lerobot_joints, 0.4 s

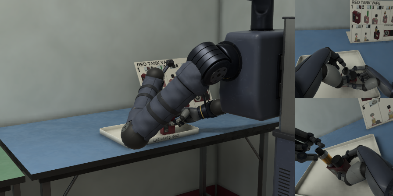R joints 43 43 -80 110 -17 -31 149, 520 -7 51, 20 88 -43, 97 -23 0, 23, tips 16 27 124, 24 64 126, 7 65 125, -10 43 56, -22 42 51. L joints 34 28 -39 118 36 -71 69, 523 21 139, 1 -63 -78, -100 -2 0, 15, tips 15 -25 124, 15 -67 126, 6 -43 74, -10 -40 66, -22 -39 60. Torso joints 629. Base. Camera -810 1141 532, 77 -60 -21, -62 -79 -2
{"right_j1.pos": 42.9, "right_j2.pos": 43.0, "right_j3.pos": -79.9, "right_j4.pos": 110.2, "right_j5.pos": -16.5, "right_j6.pos": -31.0, "right_j7.pos": 149.0, "right_grip.pos": 24, "right_thumb_x.pos": 16.4, "right_thumb_y.pos": 26.8, "right_thumb_z.pos": 124.5, "right_index_x.pos": 24.5, "right_index_y.pos": 64.5, "right_index_z.pos": 125.7, "right_middle_x.pos": 6.5, "right_middle_y.pos": 65.0, "right_middle_z.pos": 124.5, "right_ring_x.pos": -9.8, "right_ring_y.pos": 43.0, "right_ring_z.pos": 56.0, "right_little_x.pos": -21.8, "right_little_y.pos": 42.0, "right_little_z.pos": 50.6, "left_j1.pos": 34.4, "left_j2.pos": 28.4, "left_j3.pos": -39.0, "left_j4.pos": 118.2, "left_j5.pos": 35.8, "left_j6.pos": -71.1, "left_j7.pos": 69.0, "left_grip.pos": 16, "left_thumb_x.pos": 15.0, "left_thumb_y.pos": -25.3, "left_thumb_z.pos": 124.2, "left_index_x.pos": 15.2, "left_index_y.pos": -67.2, "left_index_z.pos": 125.6, "left_middle_x.pos": 6.3, "left_middle_y.pos": -43.4, "left_middle_z.pos": 74.2, "left_ring_x.pos": -9.8, "left_ring_y.pos": -40.4, "left_ring_z.pos": 65.8, "left_little_x.pos": -21.6, "left_little_y.pos": -39.1, "left_little_z.pos": 59.6, "t1.pos": 628.8, "forward.pos": 0.0, "left.pos": 0.0, "turn_left.pos": 0.0}

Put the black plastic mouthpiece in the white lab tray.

{"right_j1.pos": 42.9, "right_j2.pos": 43.0, "right_j3.pos": -79.9, "right_j4.pos": 110.2, "right_j5.pos": -16.5, "right_j6.pos": -31.0, "right_j7.pos": 148.9, "right_grip.pos": 8, "right_thumb_x.pos": 21.0, "right_thumb_y.pos": 58.6, "right_thumb_z.pos": 112.2, "right_index_x.pos": 21.5, "right_index_y.pos": 47.0, "right_index_z.pos": 119.5, "right_middle_x.pos": 5.8, "right_middle_y.pos": 52.6, "right_middle_z.pos": 119.6, "right_ring_x.pos": -10.1, "right_ring_y.pos": 42.4, "right_ring_z.pos": 55.8, "right_little_x.pos": -21.1, "right_little_y.pos": 41.2, "right_little_z.pos": 51.3, "left_j1.pos": 34.4, "left_j2.pos": 28.3, "left_j3.pos": -39.1, "left_j4.pos": 118.1, "left_j5.pos": 35.6, "left_j6.pos": -71.1, "left_j7.pos": 69.1, "left_grip.pos": 8, "left_thumb_x.pos": 15.0, "left_thumb_y.pos": -30.3, "left_thumb_z.pos": 124.2, "left_index_x.pos": 15.2, "left_index_y.pos": -61.2, "left_index_z.pos": 125.6, "left_middle_x.pos": 6.2, "left_middle_y.pos": -43.7, "left_middle_z.pos": 73.9, "left_ring_x.pos": -9.9, "left_ring_y.pos": -40.5, "left_ring_z.pos": 65.9, "left_little_x.pos": -21.4, "left_little_y.pos": -39.1, "left_little_z.pos": 59.7, "t1.pos": 628.8, "forward.pos": 0.0, "left.pos": 0.0, "turn_left.pos": 0.0}
